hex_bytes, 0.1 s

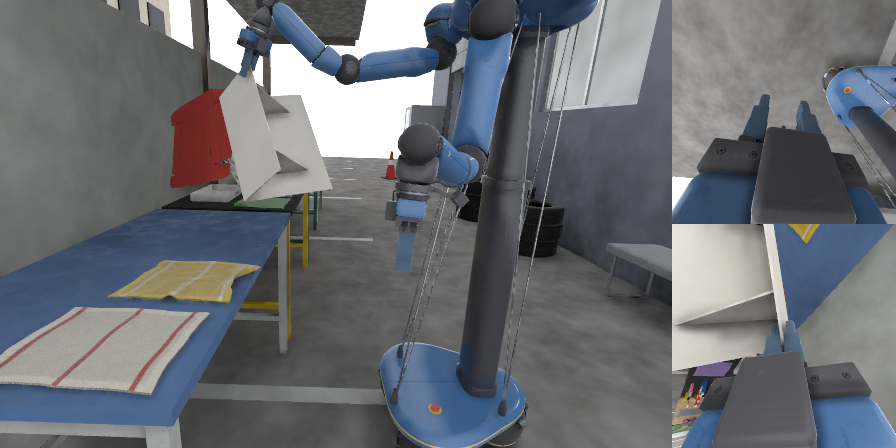R -298 -161 1251, -34 94 1, -67 -23 -71, 7. L 138 246 651, -7 99 -7, 21 9 97, 40. Base. Camera 1232, 1 26 97, 100 -3 0

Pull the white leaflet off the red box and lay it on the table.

7F37FD7FA7FE7F680BFE980080080080080080091B800800800
